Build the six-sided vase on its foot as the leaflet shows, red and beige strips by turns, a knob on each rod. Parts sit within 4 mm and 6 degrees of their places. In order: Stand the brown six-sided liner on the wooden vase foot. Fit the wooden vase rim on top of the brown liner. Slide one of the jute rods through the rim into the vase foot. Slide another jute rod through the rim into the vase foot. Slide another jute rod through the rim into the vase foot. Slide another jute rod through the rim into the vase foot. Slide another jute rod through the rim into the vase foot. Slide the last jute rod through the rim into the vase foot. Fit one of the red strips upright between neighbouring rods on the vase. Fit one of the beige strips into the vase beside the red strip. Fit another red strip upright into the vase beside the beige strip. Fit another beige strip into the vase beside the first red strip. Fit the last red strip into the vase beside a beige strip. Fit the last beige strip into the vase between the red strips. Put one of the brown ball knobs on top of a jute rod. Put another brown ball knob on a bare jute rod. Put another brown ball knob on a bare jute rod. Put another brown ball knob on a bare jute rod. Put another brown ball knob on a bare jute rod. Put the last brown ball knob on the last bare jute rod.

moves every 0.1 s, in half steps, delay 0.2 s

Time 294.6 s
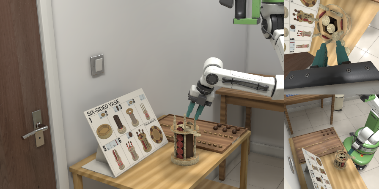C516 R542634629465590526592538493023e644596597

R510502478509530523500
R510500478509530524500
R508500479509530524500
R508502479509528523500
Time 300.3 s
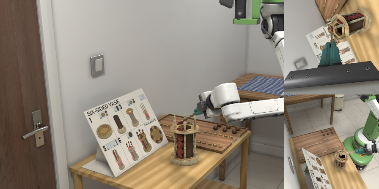C516 R546623621467560573524580446003e644601600

R492464517467500487500
R492468517466500485500
R491472519466500485500
R490474522466500485500
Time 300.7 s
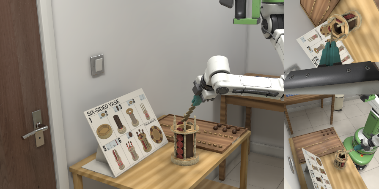C516 R544615625475579556532561428003e640588592

R490476524466500485500
R490480524466500485500
R489484526466500485500
R491490526466500485500e432430495
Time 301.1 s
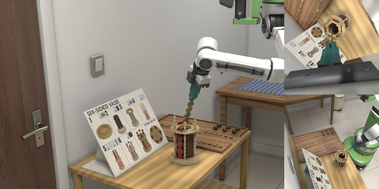C516 R542611629484593534538537415003e629574588

R490496524466500485500
R492504517469500486500
R494508514474500489500
R498508509483500492500
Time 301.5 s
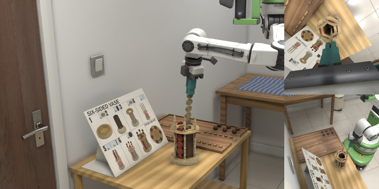C516 R540610634495599510541511409003e614561588

R499506504490500495500
R500504500495500497500
R500502500498500499500
hold
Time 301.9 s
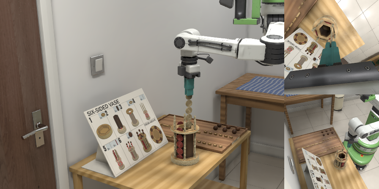C516 R540611635500600501541501409002e609558589

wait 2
R499500498
R502502493
R504502491
R504502491
